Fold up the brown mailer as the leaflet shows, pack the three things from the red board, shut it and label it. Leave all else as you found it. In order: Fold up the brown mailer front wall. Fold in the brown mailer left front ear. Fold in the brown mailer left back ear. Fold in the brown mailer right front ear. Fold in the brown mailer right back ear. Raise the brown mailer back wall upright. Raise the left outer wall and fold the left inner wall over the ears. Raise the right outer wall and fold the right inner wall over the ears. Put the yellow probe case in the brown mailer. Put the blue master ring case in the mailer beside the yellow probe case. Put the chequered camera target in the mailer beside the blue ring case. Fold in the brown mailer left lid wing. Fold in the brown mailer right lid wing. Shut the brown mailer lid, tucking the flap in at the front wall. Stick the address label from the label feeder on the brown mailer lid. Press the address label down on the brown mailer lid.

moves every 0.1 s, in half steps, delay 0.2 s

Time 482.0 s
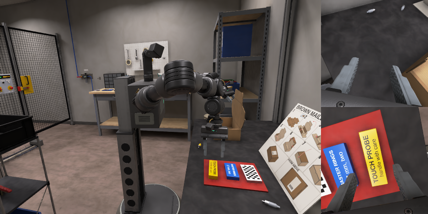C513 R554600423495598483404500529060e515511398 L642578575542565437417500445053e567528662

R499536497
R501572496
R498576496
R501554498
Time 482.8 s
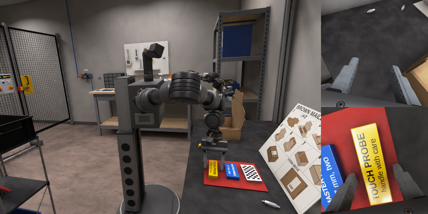C513 R554615423495598483404500529060e520519397 L643578575542565437417500445053e567529663

hold
hold
hold
hold
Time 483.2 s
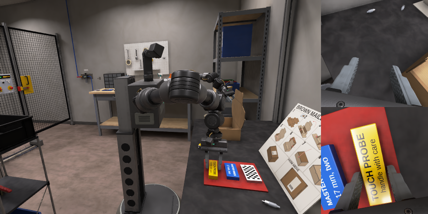C513 R554615423495598483404500528036e519519397 L642578575542565437417500445053e567528663

hold
R501492503
R507460512500494500500
R513428523500488500500
R525434543500478500500
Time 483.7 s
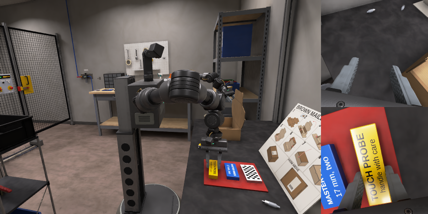C513 R554614423495598483404500528035e519518397 L643578575542565437417500445053e567529663

R535458559500468500500
R541478565500464500500
R541482568500464500500e550470552
R540482567500464500500e547472553
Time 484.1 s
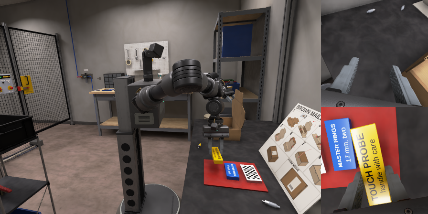C513 R560602433498598482400500510035e523510403 L642578575543565437417500445053e567528663

R538482566500464500500e542476549
R537482568500464500500e539480550
R540482567500464500500e536480550
R540482567500464500500e533482551
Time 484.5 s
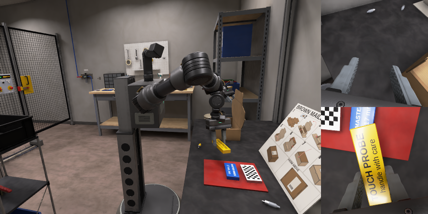C513 R568598447503598483402500483035e533505414 L642578575542565437417500445053e567528663

R540480567500464500500e532482553
R538482569501464498500e529484550
R539482571501464498500
R537486578500464500500
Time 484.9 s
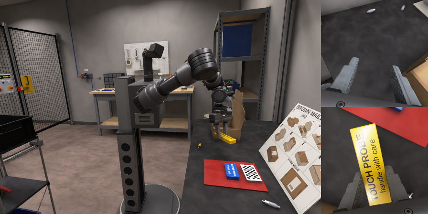C513 R577594462507598484410499457035e541501425 L643578575542565437417500445053e567529663

R536488584500464500500
R535492593500464500500
R533494599500466500500e532494579
R529498601501468498500e529496584
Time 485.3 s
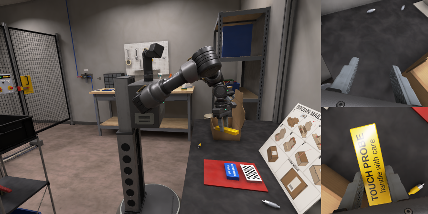C513 R585592479511598486425499434035e548498438 L643578575542565437417500445053e567528663

R526500601501470498500e525500581
R527502604501470498500e525506586
R525502603500472500500e519506587
R524504602500472500500e516508588
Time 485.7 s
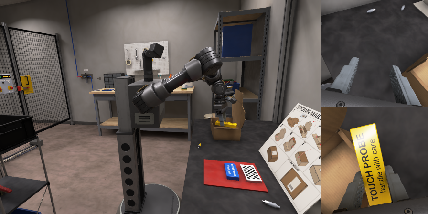C513 R592591500514598490442500418035e555498456 L642578575542565437417500445053e567528663

R524504605501472498500e511510589
R525502603501472498500e506512588
R525502603500470500500e502514590
R527502604501470498500e499516593
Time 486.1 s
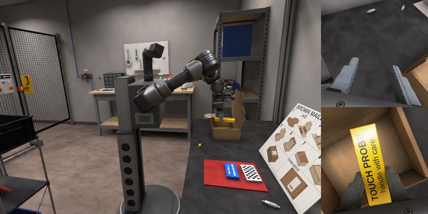C513 R598592522516598493460500408035e559500475 L642579575542565437417500445053e567528663

R524504598501474498500
R515502560501484498500
R506498521
hold
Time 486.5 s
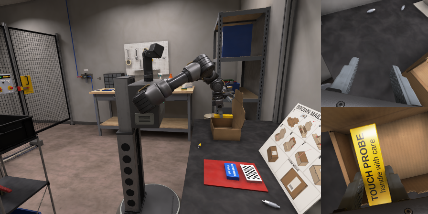C513 R603593543517599496479500402035e559503495 L643579575542565437417500445053e567529663

hold
R498500499
hold
hold
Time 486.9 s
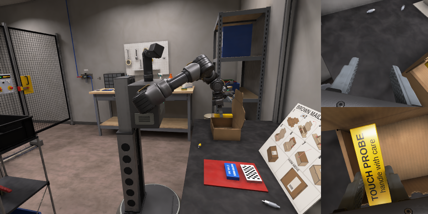C513 R603593544517598497480500402035e559504497 L642578575542565437417500445053e567529663

R497500501
hold
hold
hold
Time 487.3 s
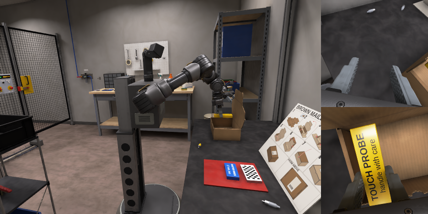C513 R603593544517598497480500402035e559504497 L642578575542565437417500445053e567529663

R500536500
R501574498
R501590498
R501582498500500500500
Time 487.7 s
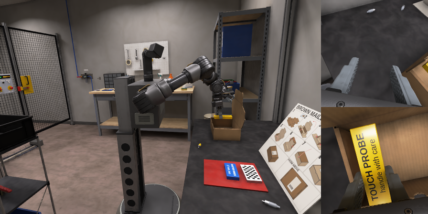C513 R603598544517598497480500402035e559506497 L642578575543564436417500445053e567529663

R500564500
R498544499500500500510
R497522501500500500509
hold
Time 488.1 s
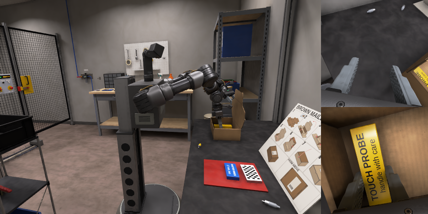C513 R603614544517599496480500402035e564517498 L643578575542565437417500445053e567529663

hold
R500492500
R500454500
R499412497
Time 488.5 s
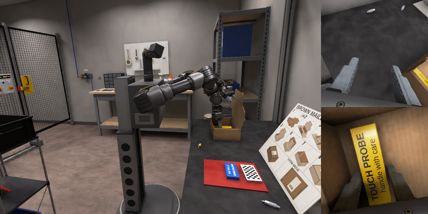C513 R603616544517599496480500402044e564519498 L642578575542565437417500445053e567529663

R497394493
R495398482500504500504
R489430447500512500500
R486468412500518500508
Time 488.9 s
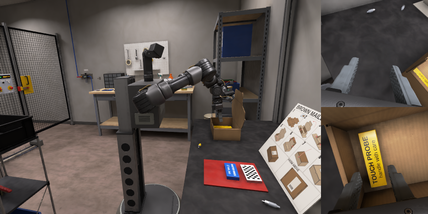C513 R603598543517598496480500402044e561509496 L642578575542565436417500445053e567529663

R483492392500522500500
R480498389499522502504
R479500390499524502500e492488404
R478500392500524500503e488488406
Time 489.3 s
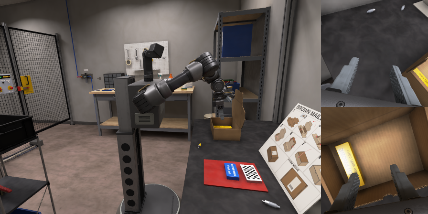C513 R599591525517598494467500406056e560502481 L643578575542565437417500445053e567529663

R478500392500524500500e483492407
R478500392499524502500e479496409
R478502392499528502500e477500415
R476504395499532502500e476502417
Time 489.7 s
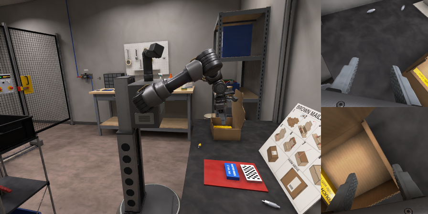C513 R595591502516598492451500413059e557499460 L642579575542565436417500445053e567528663

R476508405500536500500e475506429
R478508414500538500503e476506438
R479508419499538502500
R479508424499538502500
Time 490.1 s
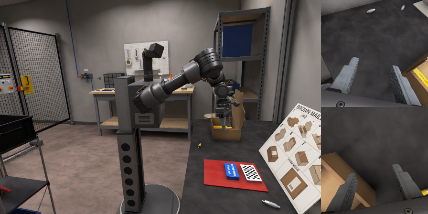C513 R589592480513598488431500428059e552500443 L642578575542565437417500445053e567528663

R477510422500538500500
R479510424500536500500
R480510422500536500500
R480510422500538500500e467506452
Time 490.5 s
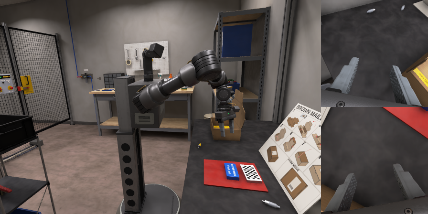C513 R585594464509599485414500450062e546502430 L642578575542565436417500445053e567528663

R477508422499538502500e466492465
R478508425499538502500e464492467
R479508424498538499500e466504461
R479508424498538499500e467512456
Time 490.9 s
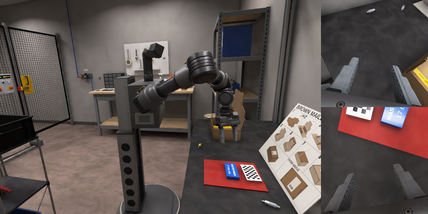C513 R580596447504599483403500475062e539504420 L642578575542565437417500445053e567528663

R480508422500538500500e466516458
R480510422500536500500e464518460
R479508424500536500500e467518463
R478508428500536500500
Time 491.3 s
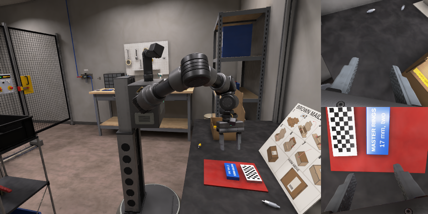C513 R575598431499599483400500503062e531506411 L642579575542565437417500445053e567528663

R487506458500522500500
R494502484
hold
hold
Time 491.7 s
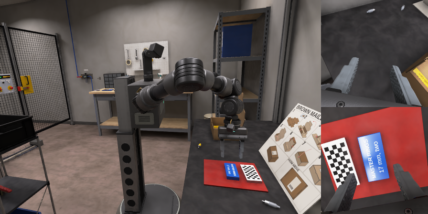C513 R572600419496599484403500523062e525509405 L642578575542565437417500445053e567528663

hold
hold
R501500498
R502498497
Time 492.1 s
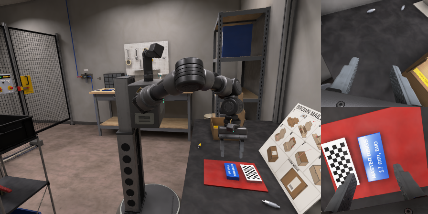C513 R572600419496599483403500523062e525509405 L642578575542565437417500445053e567528663

hold
hold
hold
R500538500
R498574499498500499500
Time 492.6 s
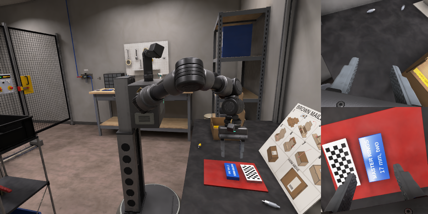C513 R572600419496599483403500523062e525509405 L642578575542565437417500445053e567528663

R498578496
R499556497
R500528500
hold
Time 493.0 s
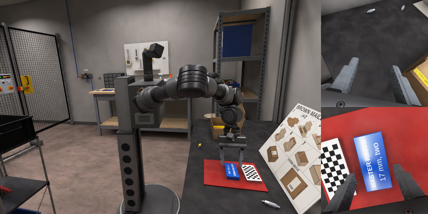C513 R572611418496598483403500523062e528516404 L643578575542565437417500445053e567528663

R499500502
R499500502500500500471
hold
hold
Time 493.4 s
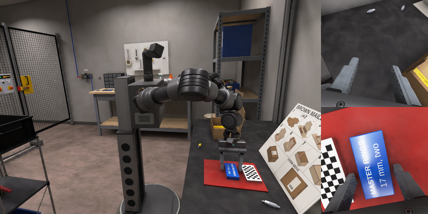C513 R572615419496598483403500523062e529518403 L642578575542565437417500445053e567528663

hold
hold
hold
R502492501e501488506
